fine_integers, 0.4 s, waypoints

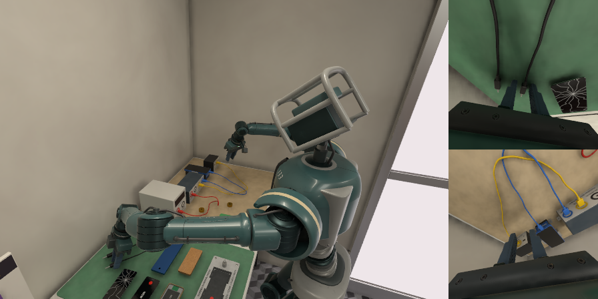R 534 -324 165, 33 -8 -94, 25 97 0, 27. L 585 387 15, 13 31 -94, -92 39 0, 26. Base. Camera -66 693 775, 48 -76 -43, -84 -54 3
53358,-32445,16487,3498,27728,-584,2673,58460,38698,1470,-15721,23631,2736,2578,0,0,0

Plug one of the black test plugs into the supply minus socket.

53359,-32418,16466,3497,27729,-584,2673,58437,38721,1466,-15695,23605,2709,168,-26,-8,-1
